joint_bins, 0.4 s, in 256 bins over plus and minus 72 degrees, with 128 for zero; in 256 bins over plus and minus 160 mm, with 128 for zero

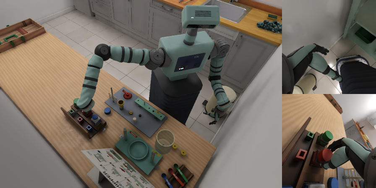R joints 70 118 -109 87 -116 102 -65, 132 -700 976, -1 0 -100, -98 -19 1, 41, tips 13 12 105, 18 66 105, 3 66 105. L joints 2 15 -17 111 63 -123 99, 308 153 755, -48 -43 -77, -70 -35 63, 81, tips 13 10 103, 18 -89 104, 3 -90 105. Torso joints 285. Base. Camera 813 -553 1896, -60 19 -78, 28 96 2

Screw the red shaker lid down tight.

127 125 127 121 135 132 132 124 128 128 128 127 129 128 128 127 128 128 128 128 128 128 128 128 255 128 128 128 128 128 128 128 128 128 128 128 128 128
